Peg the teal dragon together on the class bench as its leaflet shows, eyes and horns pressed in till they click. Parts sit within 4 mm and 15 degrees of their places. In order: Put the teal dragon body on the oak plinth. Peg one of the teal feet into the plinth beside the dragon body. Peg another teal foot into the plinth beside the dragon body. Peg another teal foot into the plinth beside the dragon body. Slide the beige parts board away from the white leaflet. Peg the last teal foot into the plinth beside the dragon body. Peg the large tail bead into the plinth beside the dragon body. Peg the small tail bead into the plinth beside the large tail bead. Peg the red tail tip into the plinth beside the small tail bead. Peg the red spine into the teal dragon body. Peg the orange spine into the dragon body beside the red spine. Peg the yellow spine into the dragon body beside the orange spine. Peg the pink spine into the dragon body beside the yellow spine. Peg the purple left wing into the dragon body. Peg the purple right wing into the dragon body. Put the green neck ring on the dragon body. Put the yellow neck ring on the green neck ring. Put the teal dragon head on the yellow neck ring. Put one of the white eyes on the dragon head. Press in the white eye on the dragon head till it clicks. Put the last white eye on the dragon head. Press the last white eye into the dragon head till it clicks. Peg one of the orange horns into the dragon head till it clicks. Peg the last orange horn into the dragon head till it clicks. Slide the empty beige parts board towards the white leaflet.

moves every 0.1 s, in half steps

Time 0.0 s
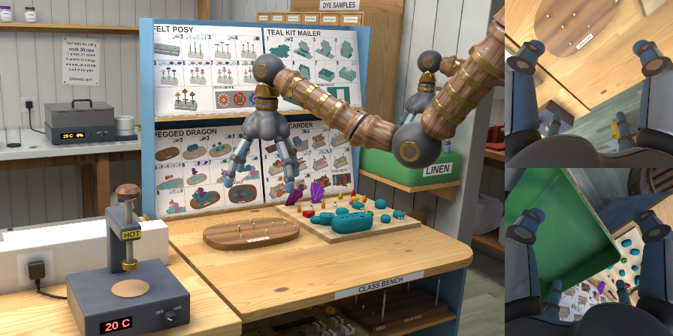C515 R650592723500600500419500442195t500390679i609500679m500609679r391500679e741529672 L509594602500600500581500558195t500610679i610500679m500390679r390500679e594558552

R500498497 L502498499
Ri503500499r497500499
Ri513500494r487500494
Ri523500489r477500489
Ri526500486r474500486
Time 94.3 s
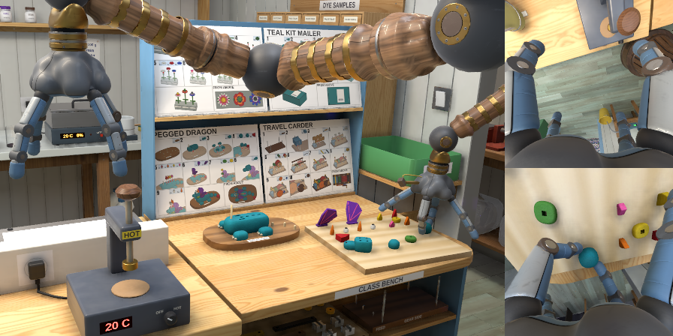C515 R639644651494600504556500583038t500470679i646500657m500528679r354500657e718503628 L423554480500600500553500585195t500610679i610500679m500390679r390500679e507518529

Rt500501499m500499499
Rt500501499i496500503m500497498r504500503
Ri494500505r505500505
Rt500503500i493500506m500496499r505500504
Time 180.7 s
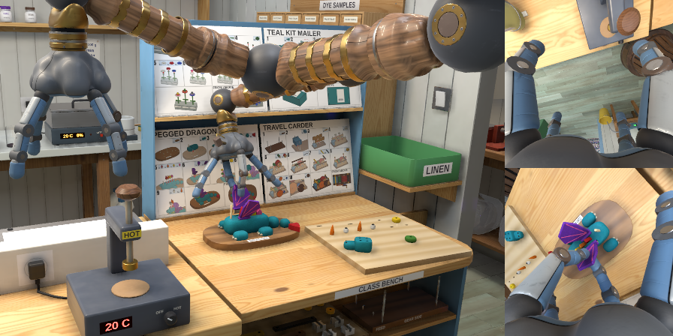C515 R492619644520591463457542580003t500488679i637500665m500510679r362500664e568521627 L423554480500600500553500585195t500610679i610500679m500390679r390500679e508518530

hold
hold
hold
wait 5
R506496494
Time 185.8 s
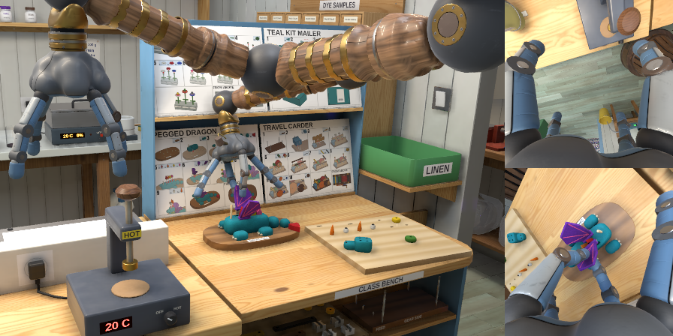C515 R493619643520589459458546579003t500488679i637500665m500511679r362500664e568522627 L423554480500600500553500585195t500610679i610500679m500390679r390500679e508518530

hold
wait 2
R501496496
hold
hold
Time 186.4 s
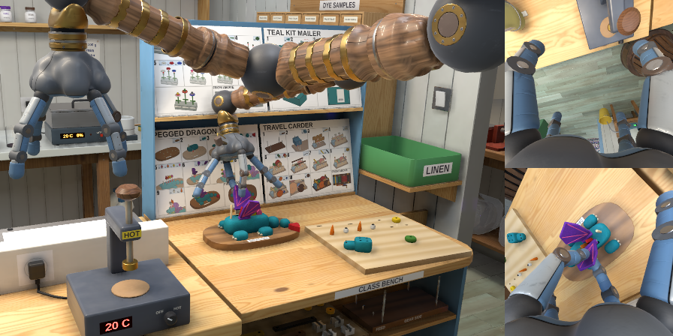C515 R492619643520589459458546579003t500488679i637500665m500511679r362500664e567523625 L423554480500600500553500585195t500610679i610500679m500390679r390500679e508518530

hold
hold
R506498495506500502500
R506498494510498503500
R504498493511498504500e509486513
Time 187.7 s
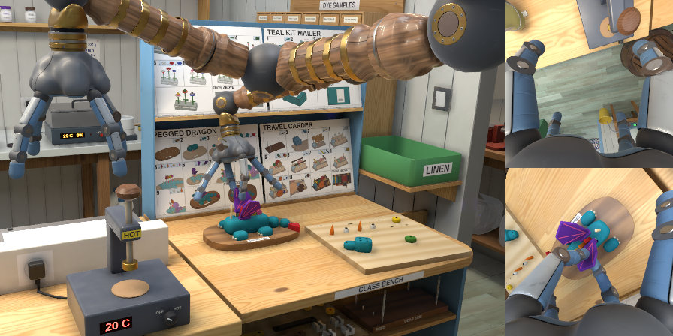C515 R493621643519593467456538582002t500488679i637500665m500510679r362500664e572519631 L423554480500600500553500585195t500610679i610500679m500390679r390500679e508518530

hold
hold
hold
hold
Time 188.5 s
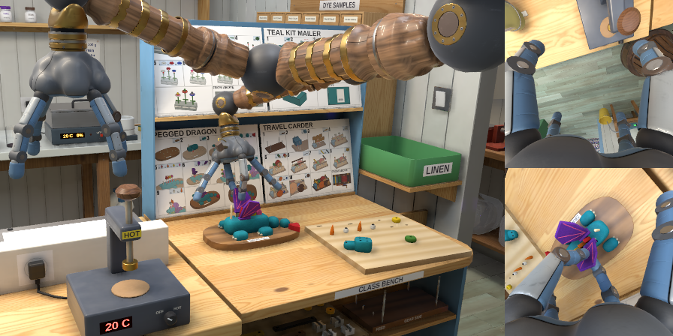C515 R492621643519593467456538582002t500488679i637500665m500510679r362500664e572520631 L423554480500600500553500585195t500610679i610500679m500390679r390500679e508518530

R503492497504500501500
R503488497506502502500
R500486500508502500500
R500488500511500499500
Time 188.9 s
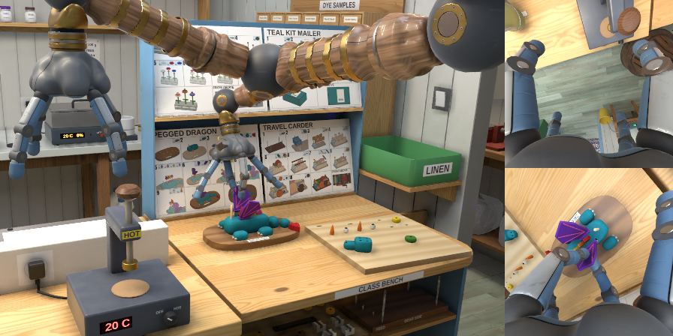C515 R492620644518594471457534583002t500488679i637500665m500510679r362500664e574517633 L423554480500600500553500585195t500610679i610500679m500390679r390500679e508518530

R501492498506500500500
hold
hold
hold
hold
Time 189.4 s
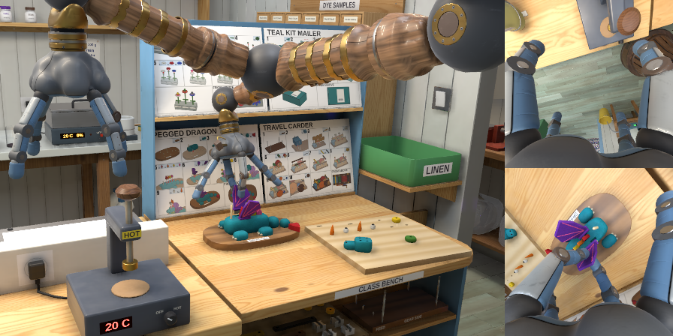C515 R492619644518595473457532584002t500488679i637500665m500510679r362500664e574516633 L423554480500600500553500585195t500610679i610500679m500390679r390500679e508518530

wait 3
Rt500502499m500497498
hold
hold
R503500499494500498500
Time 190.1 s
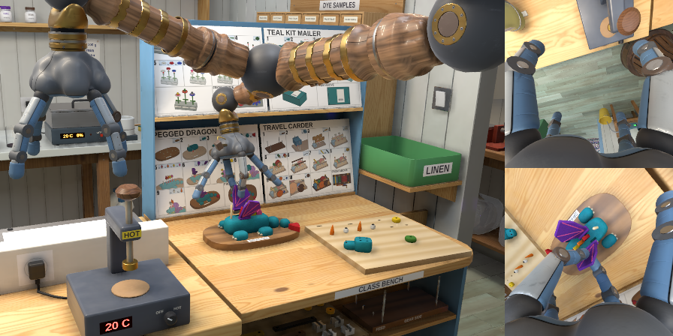C515 R492619644518595473457532584003t500488679i637500665m500510679r362500664e574516633 L423554480500600500553500585195t500610679i610500679m500390679r390500679e508518530

R503500499489500496500
R503502497485500495500
R506502495484500497500
R506504495
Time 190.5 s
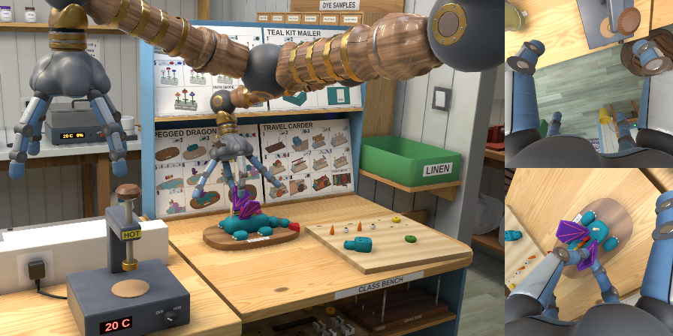C515 R492620644521591464458541581003t500488679i637500665m500510679r362500664e567521626 L423554480500600500553500585195t500610679i610500679m500390679r390500679e508518530

R506504495
R506502494
R508502494
R508502496
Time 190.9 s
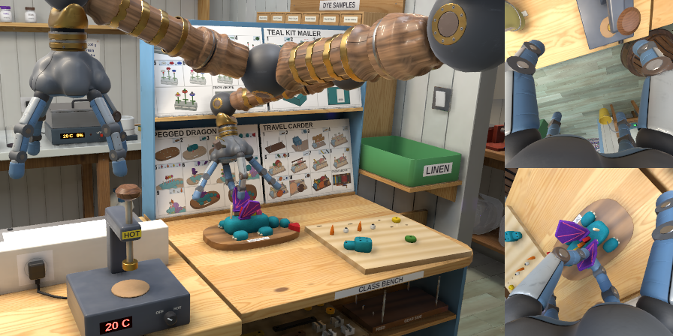C515 R492621644521590462458543580002t500488679i637500665m500510678r362500664e566523624 L423554480500600500553500585195t500610679i610500679m500390679r390500679e508518530

hold
hold
hold
hold
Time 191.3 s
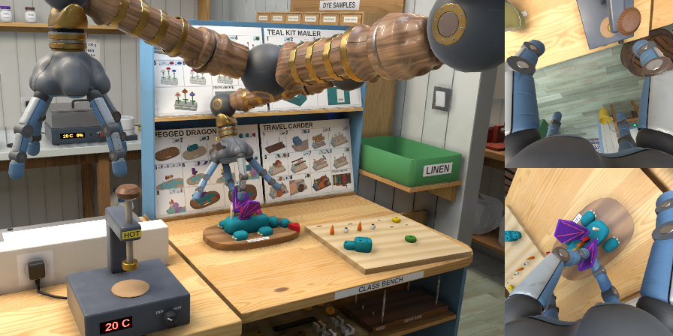C515 R492622644521590462458543580002t500488679i637500665m500510678r362500664e566523624 L423554480500600500553500585195t500610679i610500679m500390679r390500679e508518530

R506496494
hold
hold
hold
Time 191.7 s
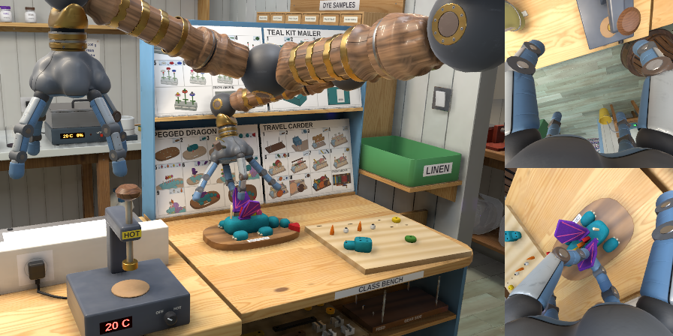C515 R492622644521590462458543580002t500488679i637500665m500510678r362500664e566523624 L423554480500600500553500585195t500610679i610500679m500390679r390500679e508518530

hold
R506496494
R509496492
hold
hold
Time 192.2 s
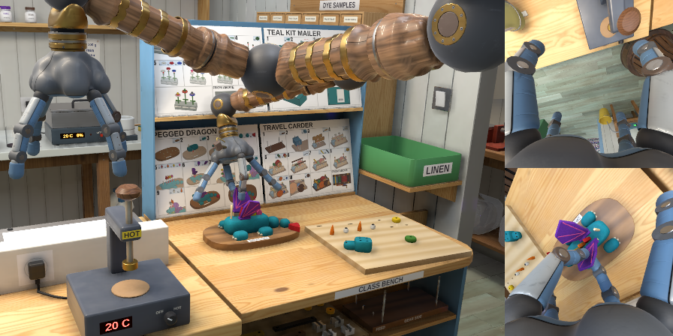C515 R492622644521590463458543580003t500488679i637500665m500510678r362500664e567523625 L423554480500600500553500585195t500610679i610500679m500390679r390500679e508518530

hold
hold
R508496496
R509496499
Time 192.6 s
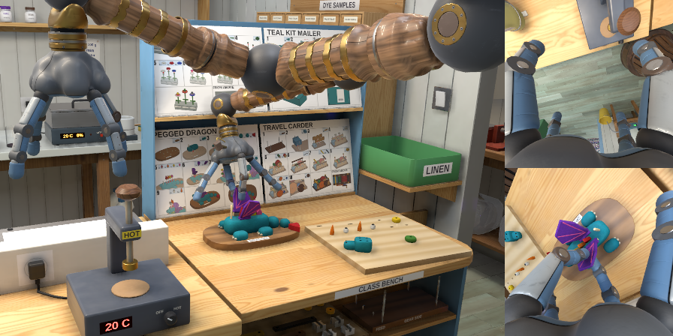C515 R492622644521590462458543580003t500488679i637500665m500510678r362500664e567523625 L423554480500600500553500585195t500610679i610500679m500390679r390500679e508518530

R511496499
R511496497t500503499m500498499
hold
hold
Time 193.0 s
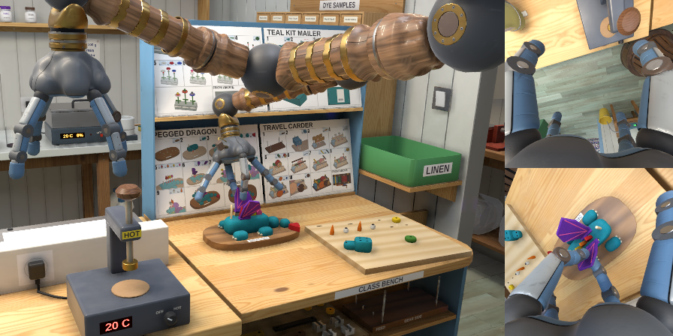C515 R493622645521590463458543580003t500488679i637500665m500510679r362500664e568522627 L423554480500600500553500585195t500610679i610500679m500390679r390500679e508518530

hold
R506498495
R506502495
R504502495
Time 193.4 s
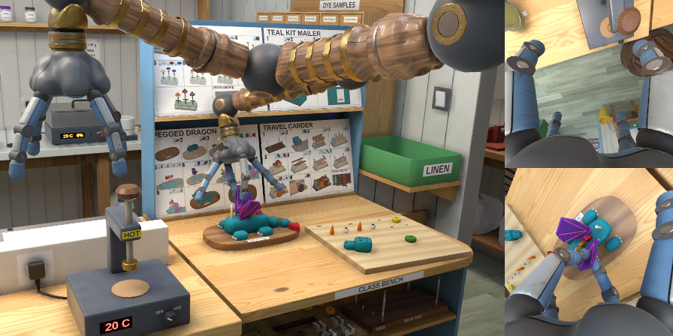C515 R493622645521590462458543580003t500489679i637500665m500511679r362500664e568523626 L423554480500600500553500585195t500610679i610500679m500390679r390500679e508518530

R504500495
hold
hold
hold
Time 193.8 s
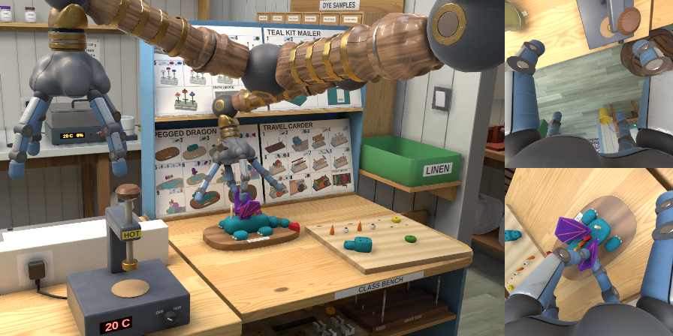C515 R493622645521590462458543580003t500489679i637500665m500511679r362500664e567523626 L423554480500600500553500585195t500610679i610500679m500390679r390500679e508518530

hold
R504496493503498497500
R502496488508498494500
R500498485511498493500
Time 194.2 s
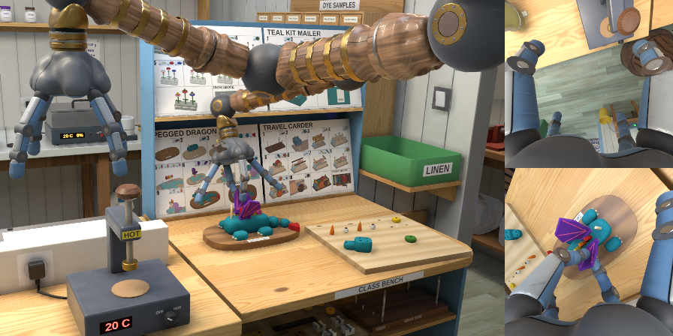C515 R493623644523591465458542581003t500489679i637500665m500511679r362500664e566523625 L423554480500600500553500585195t500610679i610500679m500390679r390500679e508518530

R501498490511500493500
R503498490508500494500
R504500493
R504500495
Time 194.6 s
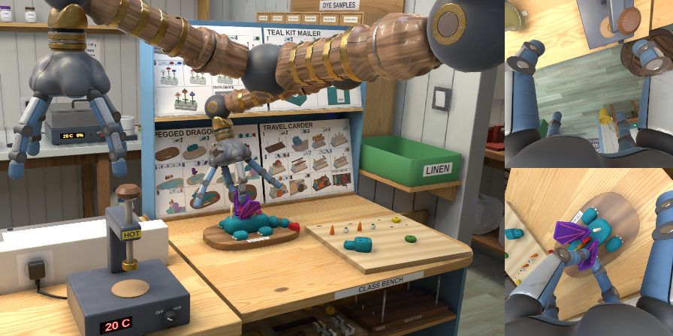C515 R492623643527591470460539583003t500489679i637500665m500511679r362500664e564523622 L423554480500600500553500585195t500610679i610500679m500390679r390500679e508518530

R506500495
hold
hold
hold
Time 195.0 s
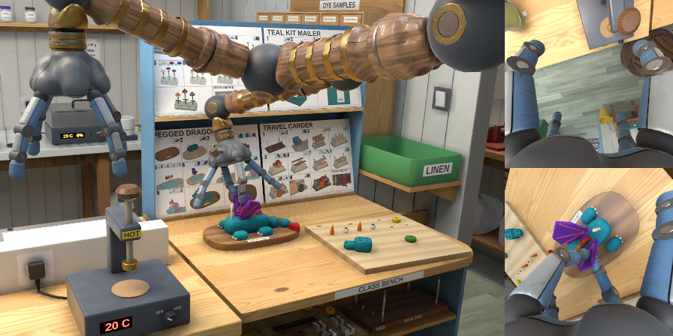C515 R492624643527591470460539583002t500489679i637500665m500511679r362500664e563523622 L423554480500600500553500585195t500610679i610500679m500390679r390500679e508518530

Rm499497499
Rt500501499m500498499r499500499
R506498495t500499500m500500499r499500500
Rm500501500
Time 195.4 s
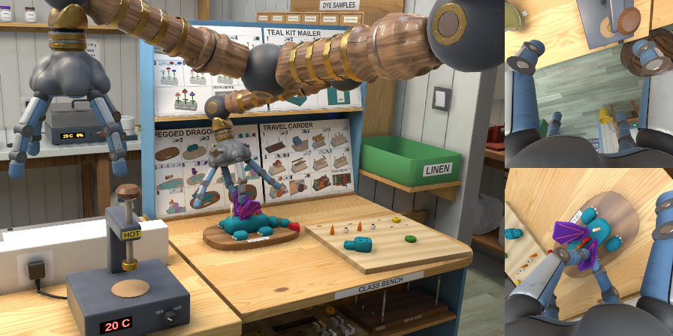C515 R492624643527591470460539583003t500488679i637500665m500511679r363500665e563523621 L423554480500600500553500585195t500610679i610500679m500390679r390500679e508518530

R506498494t500498500m500502500r499500499
Rt500498500m500503500r500500501
R506494495t500496500m500504500r502500502
R503476503t500497500i501500499m500504500r499500500
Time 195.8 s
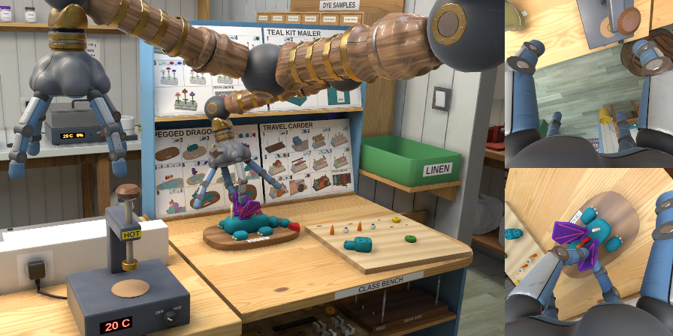C515 R492624643527591470460539583008t500486679i637500665m500514679r362500665e563523621 L423554480500600500553500585195t500610679i610500679m500390679r390500679e508518530

R499454510i505500496r495500496
R501436517502500501500t500494500i507500495m500507500
R507432517t500489500i507500495m500512500r494500495e497464510
R525454508502502501500t500485500i504500496m500516500r495500496
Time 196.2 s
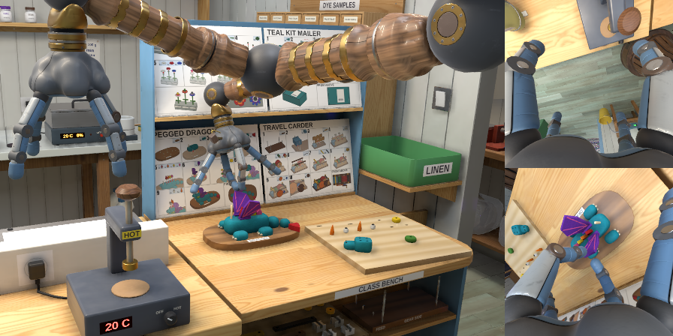C515 R492612647527592471460538583022t500479679i644500660m500520678r358500661e564516625 L423554480500600500553500585195t500610679i610500679m500390679r390500679e508518530

R539480497502504501500i502500498
R546494493501504503500i502500498r497500497
R544494493501504503500i503500497
R544494493501504503500i505500496m500501500r497500497
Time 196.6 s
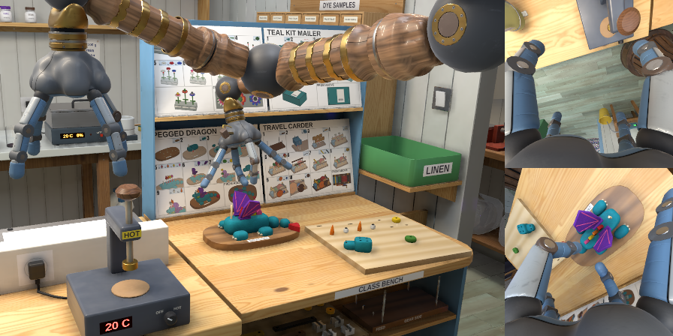C515 R500610647525593473461536585045t500468679i643500660m500532679r357500660e579510638 L423554480500600500553500585195t500610679i610500679m500390679r390500679e508518530

R560496489503504503500e558484541
R579496487505506504500r496500496e579476550
R592496487505508504500i501500499e594478548
R599496485505508504500e596480542
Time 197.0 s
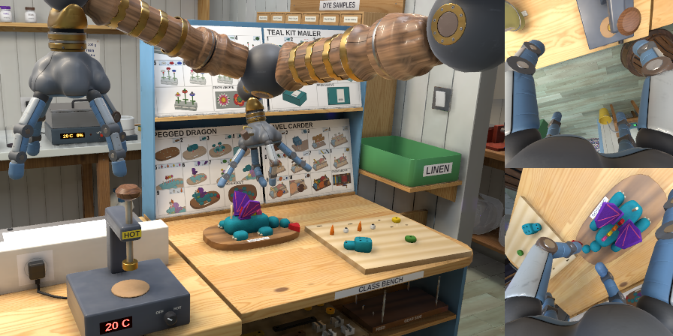C515 R516610645521595476464531588045t500468679i647500657m500532679r357500660e598504650 L423554480500600500553500585195t500610679i610500679m500390679r390500679e508518530

R603496484505508504500e602480536
R605498484505510504500e602480529
R603498484505510504500e593478523
R602498481505508504500e593478516
